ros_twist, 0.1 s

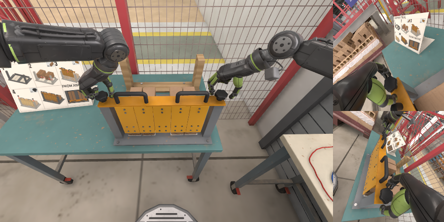R 503 -208 306, 1 -1 -100, 41 91 -1, 53, tips 15 13 124, 24 81 126, 7 81 126, -10 40 66, -21 39 59. L 495 241 305, 1 0 -100, -1 -100 0, 53, tips 15 -13 124, 23 -81 125, 6 -81 125, -10 -40 66, -21 -39 60. Base. Head 0 50. Camera 101 -1 684, 64 0 -77, 0 -100 0

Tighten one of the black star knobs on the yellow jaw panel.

right_twist: {linear: {x: 0.000, y: 0.000, z: 0.000}, angular: {x: 0.00, y: 0.00, z: 0.00}}
right_gripper: {position: 0.054}
right_thumb: {thumb_x: 0.000, thumb_y: 0.000, thumb_z: 0.000}
right_index: {index_x: 0.000, index_y: 0.000, index_z: 0.000}
right_middle: {middle_x: 0.000, middle_y: 0.000, middle_z: 0.000}
right_ring: {ring_x: 0.000, ring_y: 0.000, ring_z: 0.000}
right_little: {little_x: 0.000, little_y: 0.000, little_z: 0.000}
left_twist: {linear: {x: 0.000, y: 0.000, z: 0.000}, angular: {x: 0.00, y: 0.00, z: 0.00}}
left_gripper: {position: 0.053}
left_thumb: {thumb_x: 0.000, thumb_y: 0.000, thumb_z: 0.000}
left_index: {index_x: 0.000, index_y: 0.000, index_z: 0.000}
left_middle: {middle_x: 0.000, middle_y: 0.000, middle_z: 0.000}
left_ring: {ring_x: 0.000, ring_y: 0.000, ring_z: 0.000}
left_little: {little_x: 0.000, little_y: 0.000, little_z: 0.000}
cmd_vel: {linear: {x: 0.000, y: 0.000}, angular: {z: 0.00}}
head: {pan: 0.00, tilt: 0.00}
